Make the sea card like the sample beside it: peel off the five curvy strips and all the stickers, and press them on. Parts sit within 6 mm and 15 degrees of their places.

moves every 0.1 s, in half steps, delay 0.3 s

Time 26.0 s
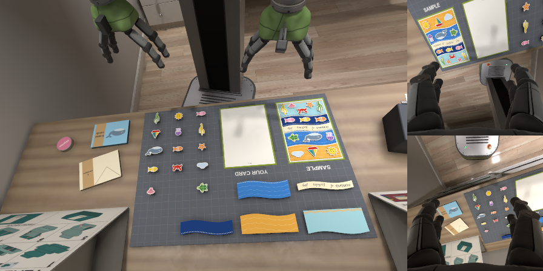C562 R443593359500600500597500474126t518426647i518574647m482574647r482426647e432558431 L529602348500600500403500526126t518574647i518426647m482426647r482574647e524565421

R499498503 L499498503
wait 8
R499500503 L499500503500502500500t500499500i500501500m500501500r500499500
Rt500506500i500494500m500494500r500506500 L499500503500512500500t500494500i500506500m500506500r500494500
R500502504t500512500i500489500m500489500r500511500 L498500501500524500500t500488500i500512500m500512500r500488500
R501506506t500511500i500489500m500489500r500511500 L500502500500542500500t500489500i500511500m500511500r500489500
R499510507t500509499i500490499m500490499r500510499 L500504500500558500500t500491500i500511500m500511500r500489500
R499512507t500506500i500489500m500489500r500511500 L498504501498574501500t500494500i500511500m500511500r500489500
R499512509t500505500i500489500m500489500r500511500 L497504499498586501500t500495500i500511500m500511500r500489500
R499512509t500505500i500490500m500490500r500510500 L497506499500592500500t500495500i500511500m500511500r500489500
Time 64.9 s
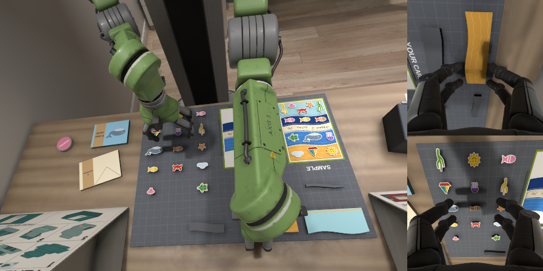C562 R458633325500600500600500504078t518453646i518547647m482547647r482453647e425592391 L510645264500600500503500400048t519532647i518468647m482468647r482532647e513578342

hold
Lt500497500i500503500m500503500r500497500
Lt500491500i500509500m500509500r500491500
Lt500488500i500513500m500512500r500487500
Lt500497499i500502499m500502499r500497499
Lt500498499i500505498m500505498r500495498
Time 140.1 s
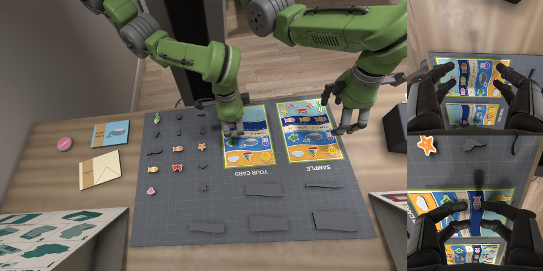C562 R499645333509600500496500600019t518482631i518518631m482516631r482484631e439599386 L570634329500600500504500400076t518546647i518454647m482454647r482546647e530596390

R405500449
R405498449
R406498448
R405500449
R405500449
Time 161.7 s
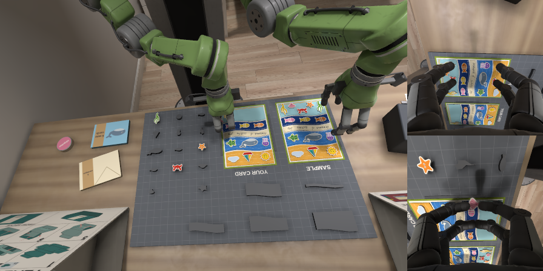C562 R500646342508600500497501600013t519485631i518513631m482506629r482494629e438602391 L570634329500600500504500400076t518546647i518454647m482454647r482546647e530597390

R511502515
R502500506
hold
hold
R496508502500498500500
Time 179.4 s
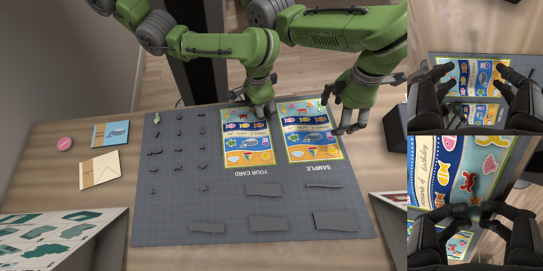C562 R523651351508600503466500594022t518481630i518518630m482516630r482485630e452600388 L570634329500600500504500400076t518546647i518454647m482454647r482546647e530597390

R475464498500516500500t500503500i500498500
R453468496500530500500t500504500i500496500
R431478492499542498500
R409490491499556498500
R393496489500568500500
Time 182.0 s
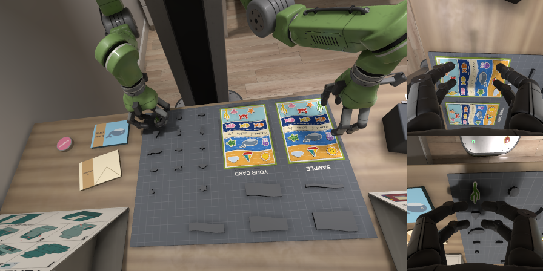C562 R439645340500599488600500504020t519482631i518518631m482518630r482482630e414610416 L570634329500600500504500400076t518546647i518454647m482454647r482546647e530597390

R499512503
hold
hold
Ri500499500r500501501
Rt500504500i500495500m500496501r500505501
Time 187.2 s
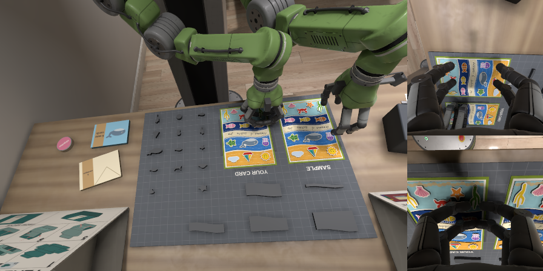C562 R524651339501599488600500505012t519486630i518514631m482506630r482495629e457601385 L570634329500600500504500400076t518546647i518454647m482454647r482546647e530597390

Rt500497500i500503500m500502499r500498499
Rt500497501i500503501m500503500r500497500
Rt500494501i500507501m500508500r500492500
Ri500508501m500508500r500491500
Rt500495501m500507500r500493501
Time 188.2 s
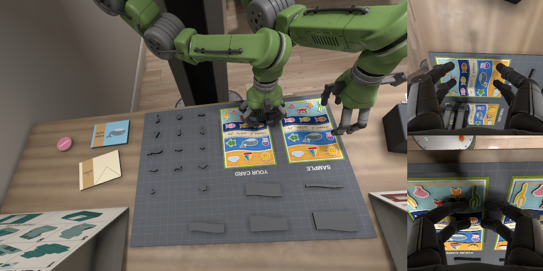C562 R524651339500599488600500505028t519480630i518523631m482517630r482483630e457601385 L570634329500600500504500400076t518546647i518454647m482454647r482546647e530597390

R456434495t500489506i500516509m500517508r500483508
R440436491t500491508m500514509r500486509
R421440488
R410446488t500497503
R405450486t500498502
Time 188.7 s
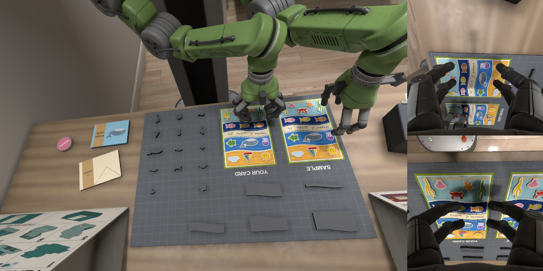C562 R517639338501599488600500505054t518465635i518535636m482534635r482467635e453601385 L570634329500600500504500400076t518546647i518454647m482454647r482546647e530597390

R403452487
R403456487t500500499
R403460487t500501499
R402460485
R403458487
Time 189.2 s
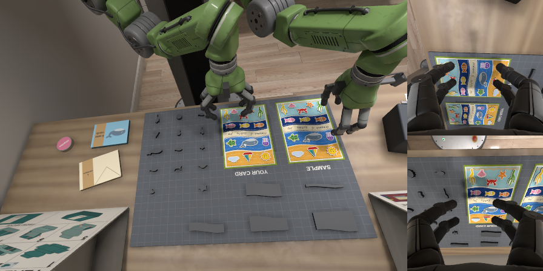C562 R494626335502599488600499505063t518460641i518539640m482539640r482461640e439597388 L570634329500600500504500400076t518546647i518454647m482454647r482546647e530597390

R415462488
R426470490
R445480493
R464490496
R481496497
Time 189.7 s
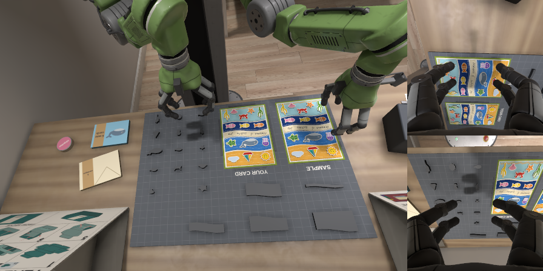C562 R471616331501599488600499505062t518461640i518539640m482539640r482461640e428589394 L570634329500600500504500400076t518546647i518454647m482454647r482546647e530597390

hold
hold
R499498503
hold
hold
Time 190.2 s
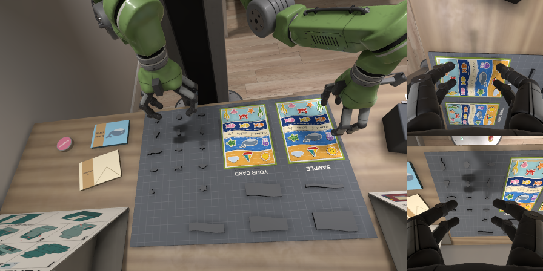C562 R464614330501599488600500505062t518461640i518539640m482539640r482461640e426587395 L570634329500600500504500400076t518546647i518454647m482454647r482546647e530597390

hold
hold
hold
hold
hold
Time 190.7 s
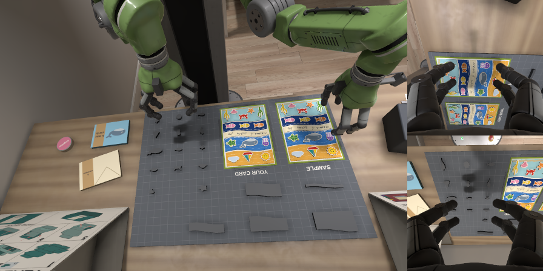C562 R464614330501599488600500505062t518461640i518539640m482539640r482461640e426587395 L570634329500600500504500400076t518546647i518454647m482454647r482546647e530597390

hold
hold
hold
hold
hold
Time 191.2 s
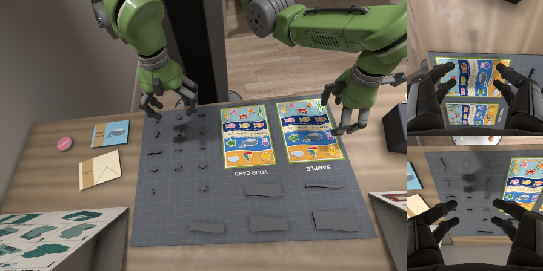C562 R464614330501599488600500505062t518461640i518539640m482539640r482461640e426587395 L570634329500600500504500400076t518546647i518454647m482454647r482546647e530597390

done
